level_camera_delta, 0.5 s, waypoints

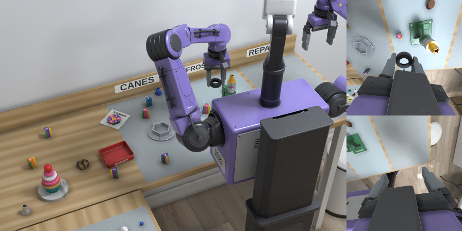R 518 1069 1644, 0 100 0, 94 0 33, 94. L 137 1199 1588, 0 100 -1, 100 1 7, 44. Base. Camera 1377, -1 65 76, 100 2 0

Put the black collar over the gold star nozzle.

R500500500 L566462545501464500488 B500500500
